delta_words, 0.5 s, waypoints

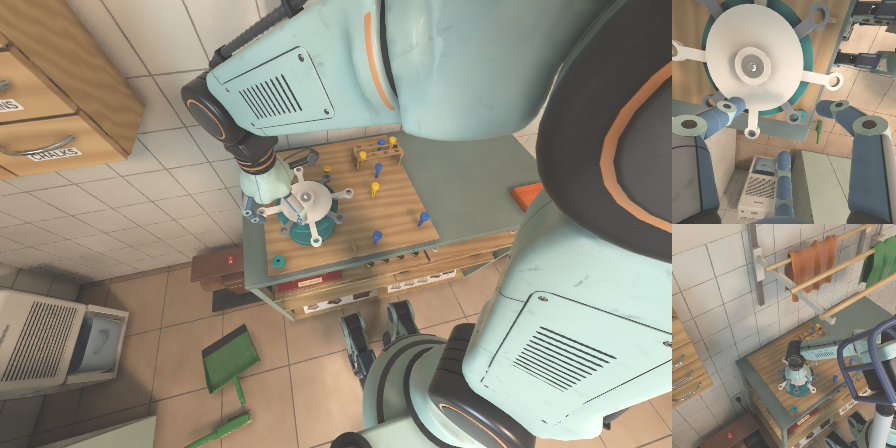R -118 413 275, 5 100 5, -8 5 -100, 87, tips 0 -57 147, 42 24 147, -42 25 147. Base. Camera 596, 0 87 50, 100 0 0

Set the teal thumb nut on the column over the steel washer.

R left 27 down 19 near 40 tipaway 1 tipright 2 close 32t500520500i486492500m513492500 B500500500
